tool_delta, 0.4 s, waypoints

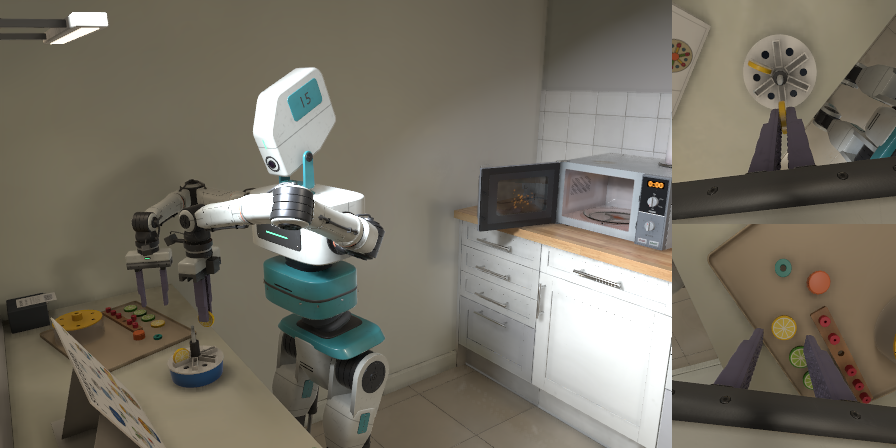R -589 692 1609, 0 100 -1, -99 0 -14, 55. L -351 600 1298, -1 100 2, 27 -2 96, 8. Base. Camera 778, -1 27 96, 100 3 0

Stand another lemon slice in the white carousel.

R498501542500500500500 L497498563502499503497 B500500500
